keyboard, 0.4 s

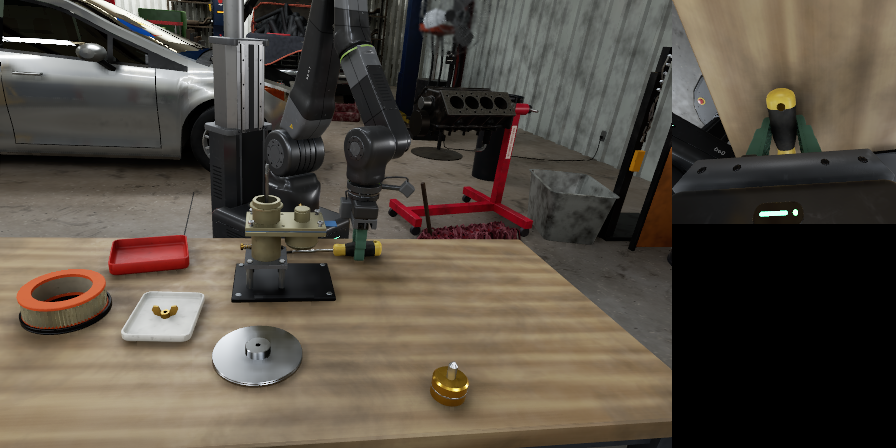R 76 426 879, 0 100 1, 7 1 -100, 32. Base. Camera 439, 3 39 92, 100 -7 0

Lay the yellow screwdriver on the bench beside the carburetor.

> r1 z15
